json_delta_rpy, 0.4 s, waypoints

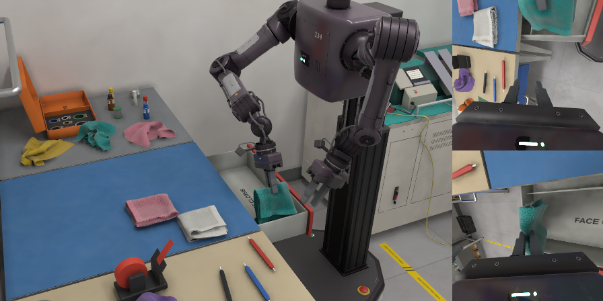R 322 120 822, 0 44 -90, 0 -90 -44, 9. L 304 301 891, 50 -8 -86, -87 0 -50, 32. Base. Camera 1004 1277 1744, -35 -79 -50, -91 41 -1

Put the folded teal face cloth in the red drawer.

{"right": {"position": {"x": -6.5, "y": 3.5, "z": -20.6}, "rotation": {"roll": 0.2, "pitch": -0.1, "yaw": 0.0}, "grip": 0.05}, "left": {"position": {"x": 0.1, "y": 0.0, "z": 0.1}}, "base": {"forward": -0.2, "left": -0.1, "turn_left": 0.0}}
